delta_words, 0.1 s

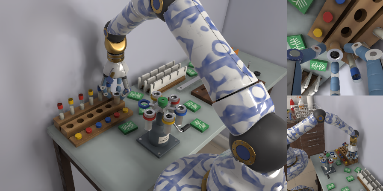R -76 575 809, 0 100 1, -78 0 62, 40, tips 0 -28 147, 24 14 147, -24 14 146. Base. Camera 653, 3 58 81, 100 -5 0

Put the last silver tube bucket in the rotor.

R right 0 close 9t500505500i495497500m504498500 B500500500
